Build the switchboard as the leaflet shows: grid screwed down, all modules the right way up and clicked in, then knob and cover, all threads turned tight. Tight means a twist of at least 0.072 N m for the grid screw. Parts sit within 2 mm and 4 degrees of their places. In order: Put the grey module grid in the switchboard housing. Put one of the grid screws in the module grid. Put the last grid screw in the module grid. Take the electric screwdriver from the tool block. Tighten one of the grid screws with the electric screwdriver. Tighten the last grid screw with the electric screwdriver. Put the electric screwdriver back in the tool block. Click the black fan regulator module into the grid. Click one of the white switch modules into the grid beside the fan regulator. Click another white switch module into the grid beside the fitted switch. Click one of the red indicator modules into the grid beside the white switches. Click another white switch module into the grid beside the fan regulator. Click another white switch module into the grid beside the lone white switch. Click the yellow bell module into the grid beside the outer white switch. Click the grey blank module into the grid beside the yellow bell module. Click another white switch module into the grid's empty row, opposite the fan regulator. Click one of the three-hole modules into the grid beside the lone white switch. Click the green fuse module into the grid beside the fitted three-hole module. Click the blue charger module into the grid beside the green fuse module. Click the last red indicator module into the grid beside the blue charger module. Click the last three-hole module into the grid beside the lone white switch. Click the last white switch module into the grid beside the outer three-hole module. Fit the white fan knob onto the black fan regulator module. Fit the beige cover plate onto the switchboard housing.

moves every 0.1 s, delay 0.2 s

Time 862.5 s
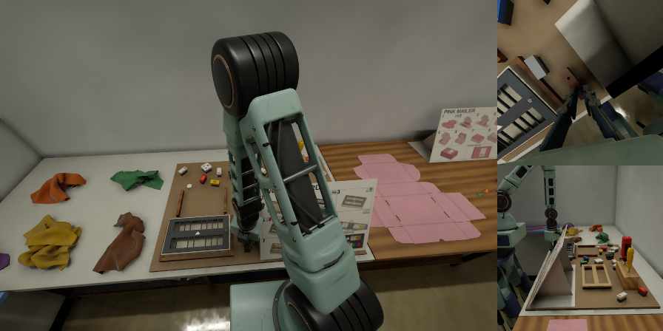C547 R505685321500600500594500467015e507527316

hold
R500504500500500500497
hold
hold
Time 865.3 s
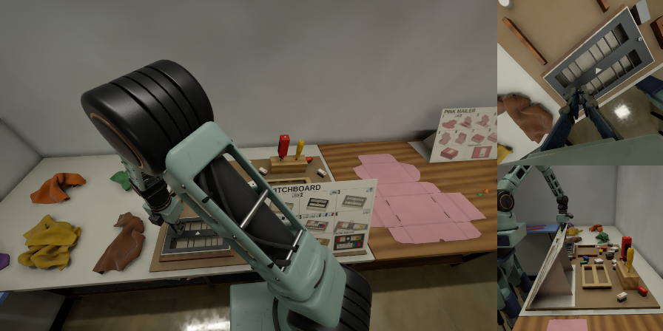C547 R437670329500600500594500467007e480531294

R492511502
R498505500
R500502500
hold
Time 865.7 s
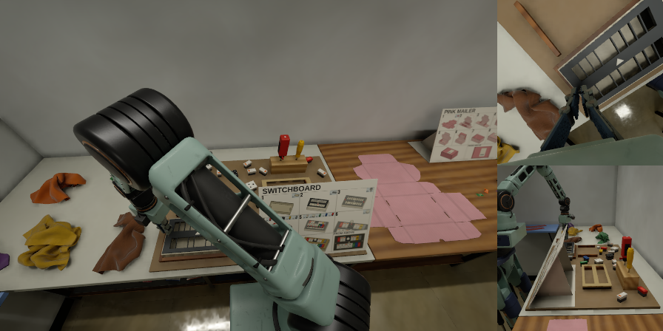C547 R427674330500600500594500467007e474537295

hold
hold
hold
R500501500
R500504499
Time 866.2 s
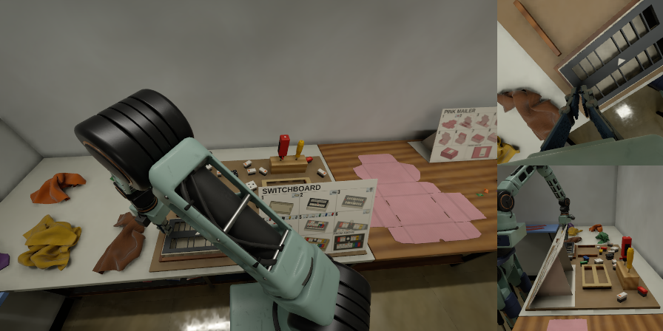C547 R427674330499600500594501467007e474537296

R500505498
R500505498
R500505500
R500505500
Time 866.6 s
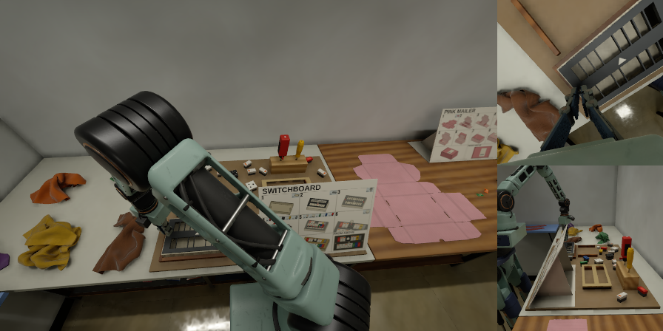C547 R427676330499600500594500467007e474538296

R500504500
R500505500
R500505500
R500505500
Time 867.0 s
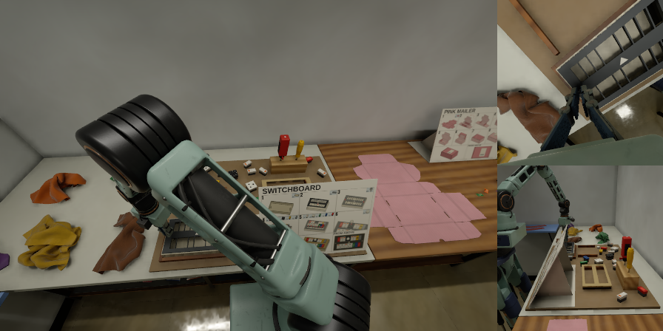C547 R427678330499600500594501467007e473539296

hold
hold
R500500500
hold
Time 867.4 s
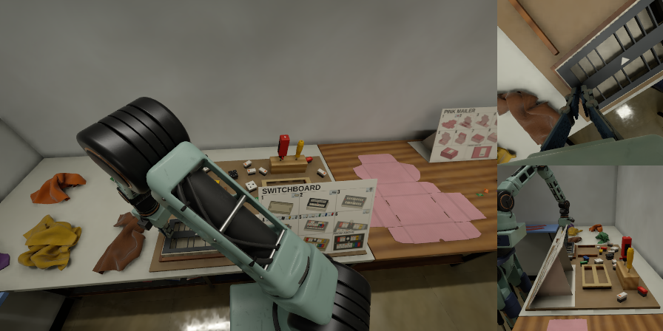C547 R427679330499600500594501467007e472540297

hold
hold
R500500500500500500511
hold
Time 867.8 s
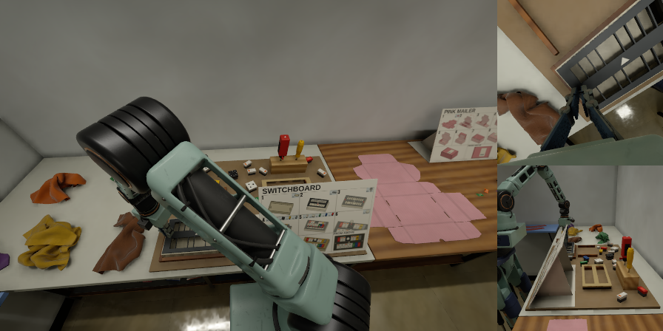C547 R427679330499600500594501467007e472540296

hold
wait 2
R500499500
R501495502
R506486505500499500500
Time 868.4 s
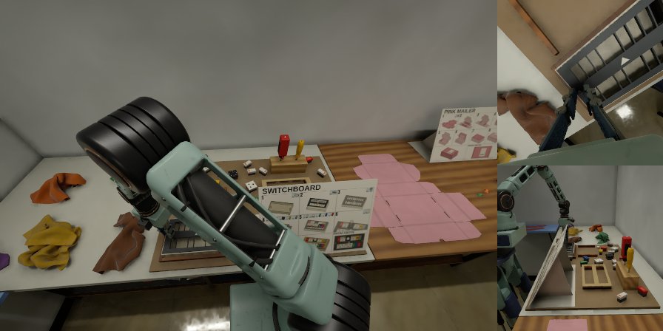C547 R427679330499600500594501467019e472540296

R515480511500499500540
R527478520500498500540
R537480528500496500540
R543481533500496500534
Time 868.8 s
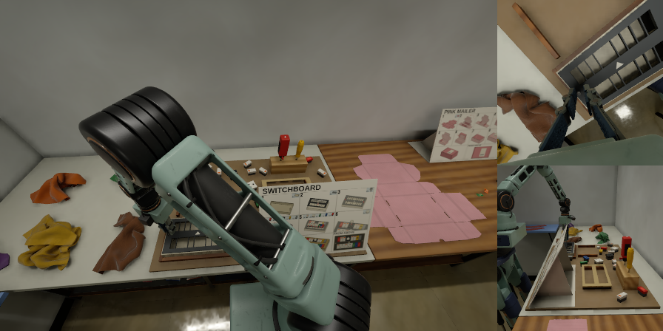C547 R430674332499600500595501468020e476536297

R545483533499496499500
R546482534499496499500
R545483533500496499500
R545482534500496500500
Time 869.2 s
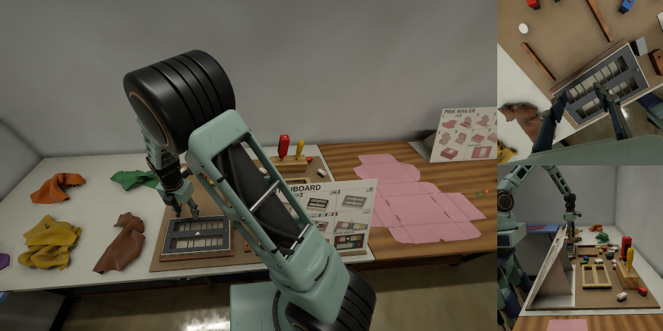C547 R446666344499600500596501473063e489528303

R546482534500496499500
R546482535500496499500
R545483534500496499500
R545482534500496500500
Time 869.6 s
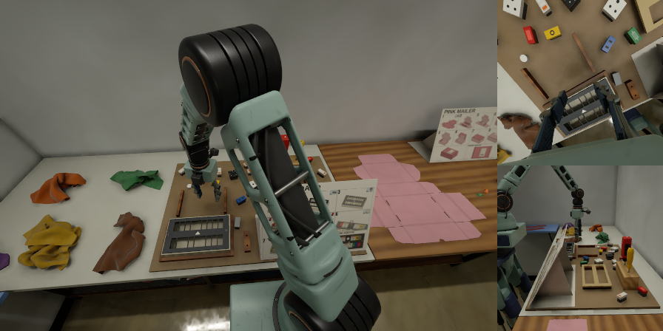C547 R466658359499600500598501479064e502524308

R545482534500496500500
R546482534500496499500
R545483534500496499500
R546483535500496500500
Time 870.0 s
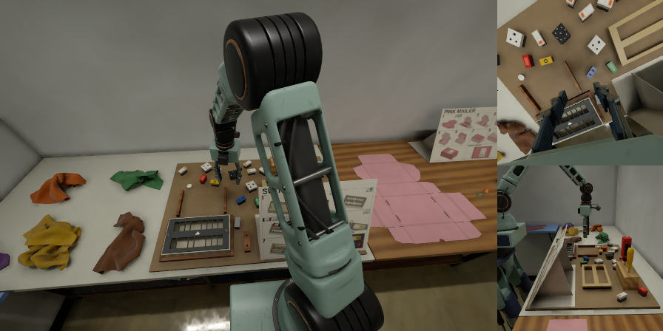C547 R489649376499600500599501486064e513522312

R546482534500496500500
R545482534501496499500
R544482533501496499500
R545482534500496500500
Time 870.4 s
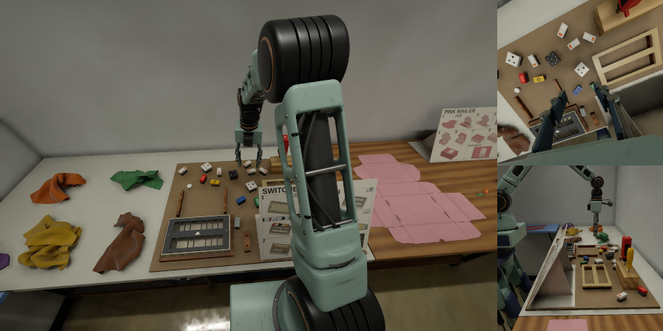C547 R509641391499600499600501492064e523523318

R546483535500496500500
R546483535501495499500
R544483533501496499500
R542485531500496500500
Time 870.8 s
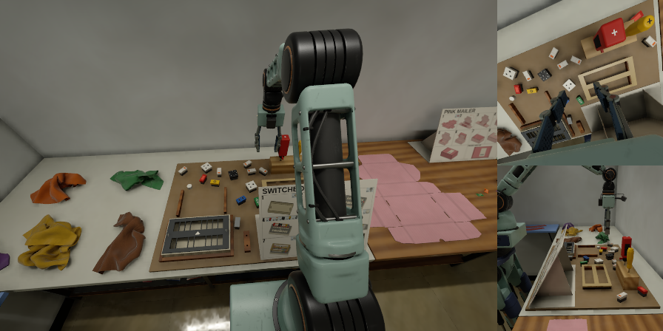C547 R526634404499600499600501498064e531528325

R535492527500497500500
R523503518501498499500
R511510509
R504508503
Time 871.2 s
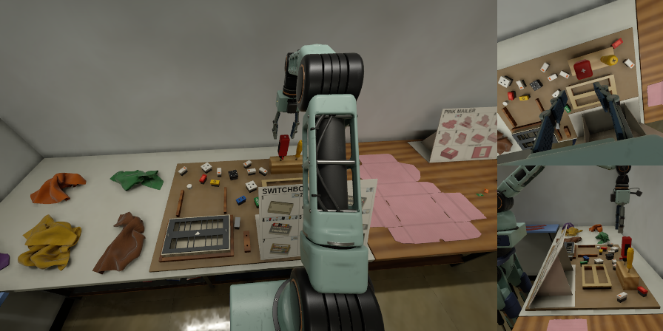C547 R547627419499600499600501505064e540538333

R501504502
R500502500500500500500
hold
hold
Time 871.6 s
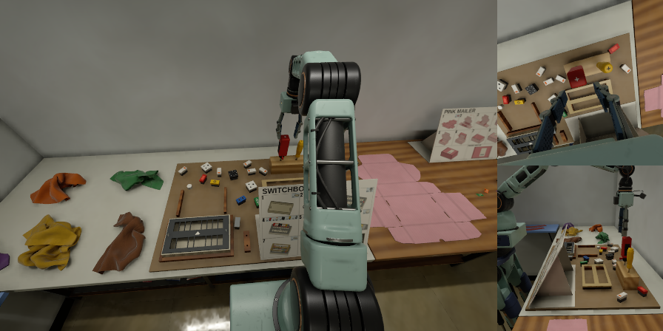C547 R550630421500600500600500505064e541541336

hold
hold
R499500502
R499502505
R499506510
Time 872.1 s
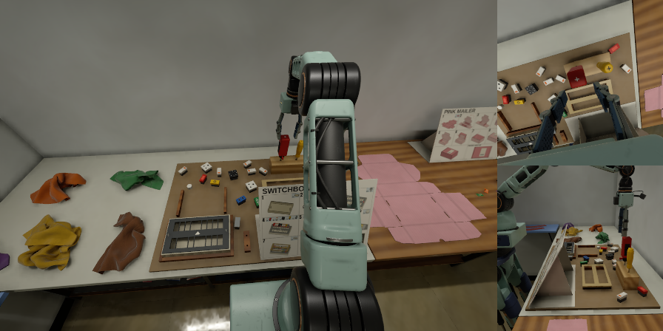C547 R550631421500600500600500506064e541541336

R498510515500499500500
R498521514
R499532510
R500541506
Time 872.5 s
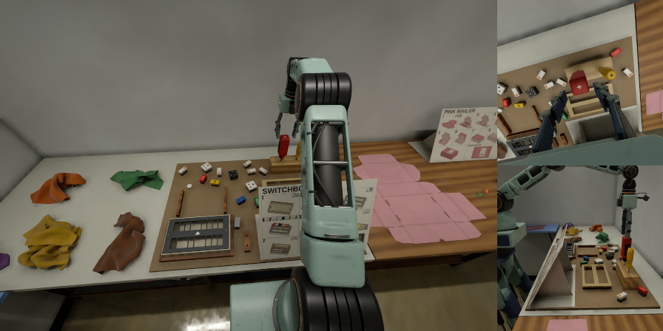C547 R550634426500600500600500506064e541546339

R500545502
R500543500
R500536500
R500522501
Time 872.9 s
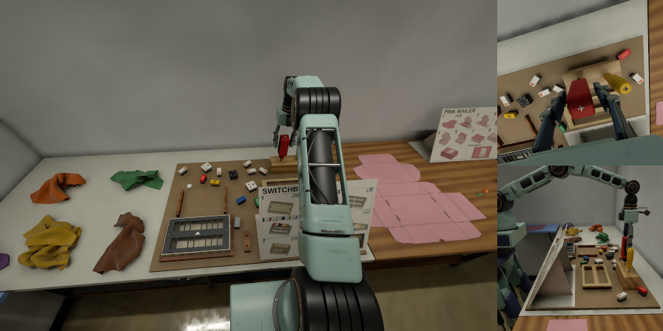C547 R550652428500600499600500506064e541555344

R500510500
hold
hold
hold
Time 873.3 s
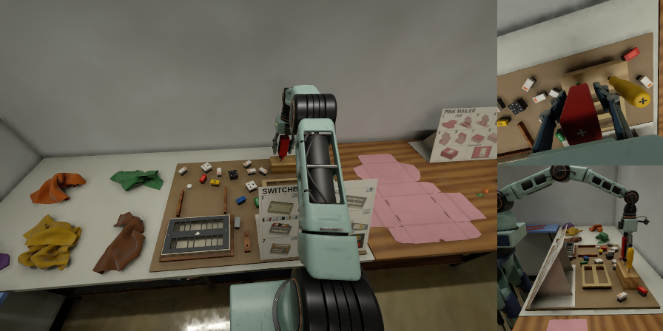C547 R550661428500600500600500506064e541560346

R500500500500500500460
R500500500500500500460
R500500500500500500460
R500500500500500500460
